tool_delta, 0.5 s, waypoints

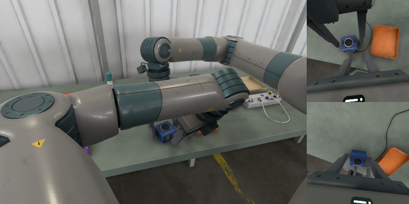R 36 418 457, 11 98 -18, 85 0 53, 86. L 92 425 417, -22 91 36, 85 0 53, 48. Camera 448, 0 56 83, 100 0 0

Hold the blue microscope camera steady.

R501500506500500500480 L509500509500500500500
